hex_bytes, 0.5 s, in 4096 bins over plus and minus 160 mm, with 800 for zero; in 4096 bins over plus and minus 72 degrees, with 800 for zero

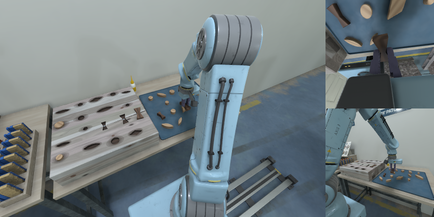R 111 508 542, 0 100 1, 88 0 48, 15. Base. Camera 630, 0 71 71, 100 0 0

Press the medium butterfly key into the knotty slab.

94129466E8078097F3FFF800800800
